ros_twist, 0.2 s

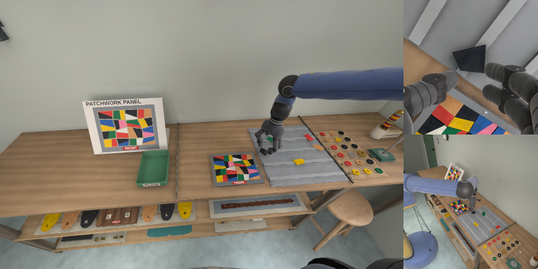R 685 -403 62, 0 1 -100, -83 -56 0, 31, tips 0 -28 177, 15 26 178, -15 26 178. Base. Head -5 45. Camera 138 -15 735, 71 -5 -71, -8 -100 0

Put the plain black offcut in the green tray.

twist: {linear: {x: 0.029, y: -0.042, z: 0.001}, angular: {x: 0.01, y: 0.00, z: 0.16}}
gripper: {position: 0.031}
thumb: {thumb_x: 0.000, thumb_y: 0.000, thumb_z: 0.000}
index: {index_x: 0.000, index_y: 0.000, index_z: 0.000}
middle: {middle_x: 0.000, middle_y: 0.000, middle_z: 0.000}
cmd_vel: {linear: {x: 0.000, y: 0.000}, angular: {z: 0.00}}
head: {pan: 0.00, tilt: 0.00}
